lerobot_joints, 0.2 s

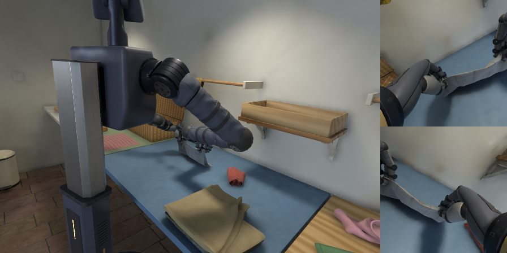R joints 38 41 -81 114 -12 -75 104, 500 -132 104, 33 12 -94, 92 -27 29, 0, tips 15 39 124, 21 53 126, 4 52 125, -12 58 121, -28 60 109. L joints 48 35 -84 99 2 -42 81, 547 32 103, 22 -28 -93, -92 26 -29, 0, tips 15 -44 123, 22 -58 126, 4 -56 125, -12 -49 121, -28 -54 109. Torso joints 817. Base. Camera -486 -649 556, 82 50 -27, 53 -84 5
{"right_j1.pos": 37.7, "right_j2.pos": 41.3, "right_j3.pos": -80.8, "right_j4.pos": 113.6, "right_j5.pos": -11.8, "right_j6.pos": -74.7, "right_j7.pos": 103.7, "right_grip.pos": 0, "right_thumb_x.pos": 15.2, "right_thumb_y.pos": 38.8, "right_thumb_z.pos": 124.1, "right_index_x.pos": 21.5, "right_index_y.pos": 52.6, "right_index_z.pos": 126.0, "right_middle_x.pos": 4.1, "right_middle_y.pos": 51.6, "right_middle_z.pos": 125.5, "right_ring_x.pos": -12.4, "right_ring_y.pos": 57.8, "right_ring_z.pos": 121.0, "right_little_x.pos": -27.5, "right_little_y.pos": 59.7, "right_little_z.pos": 109.1, "left_j1.pos": 47.8, "left_j2.pos": 34.9, "left_j3.pos": -84.0, "left_j4.pos": 99.3, "left_j5.pos": 1.9, "left_j6.pos": -41.9, "left_j7.pos": 81.3, "left_grip.pos": 0, "left_thumb_x.pos": 15.4, "left_thumb_y.pos": -44.5, "left_thumb_z.pos": 122.8, "left_index_x.pos": 21.9, "left_index_y.pos": -58.2, "left_index_z.pos": 125.6, "left_middle_x.pos": 4.2, "left_middle_y.pos": -55.7, "left_middle_z.pos": 125.2, "left_ring_x.pos": -12.1, "left_ring_y.pos": -49.4, "left_ring_z.pos": 121.0, "left_little_x.pos": -27.7, "left_little_y.pos": -53.5, "left_little_z.pos": 109.3, "t1.pos": 816.6, "forward.pos": 0.0, "left.pos": 0.0, "turn_left.pos": 0.0}

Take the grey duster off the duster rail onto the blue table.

{"right_j1.pos": 35.9, "right_j2.pos": 41.0, "right_j3.pos": -82.0, "right_j4.pos": 114.1, "right_j5.pos": -14.0, "right_j6.pos": -75.5, "right_j7.pos": 105.2, "right_grip.pos": 0, "right_thumb_x.pos": 16.3, "right_thumb_y.pos": 48.8, "right_thumb_z.pos": 120.9, "right_index_x.pos": 20.7, "right_index_y.pos": 46.2, "right_index_z.pos": 123.7, "right_middle_x.pos": 4.3, "right_middle_y.pos": 48.8, "right_middle_z.pos": 124.2, "right_ring_x.pos": -12.4, "right_ring_y.pos": 57.8, "right_ring_z.pos": 121.0, "right_little_x.pos": -27.7, "right_little_y.pos": 60.6, "right_little_z.pos": 109.1, "left_j1.pos": 45.6, "left_j2.pos": 36.0, "left_j3.pos": -84.1, "left_j4.pos": 100.9, "left_j5.pos": -0.5, "left_j6.pos": -42.0, "left_j7.pos": 82.3, "left_grip.pos": 0, "left_thumb_x.pos": 17.3, "left_thumb_y.pos": -62.3, "left_thumb_z.pos": 114.3, "left_index_x.pos": 20.6, "left_index_y.pos": -46.1, "left_index_z.pos": 121.2, "left_middle_x.pos": 4.7, "left_middle_y.pos": -50.5, "left_middle_z.pos": 122.1, "left_ring_x.pos": -12.1, "left_ring_y.pos": -50.6, "left_ring_z.pos": 121.0, "left_little_x.pos": -27.9, "left_little_y.pos": -53.5, "left_little_z.pos": 109.3, "t1.pos": 816.0, "forward.pos": 0.1, "left.pos": 0.0, "turn_left.pos": 0.0}
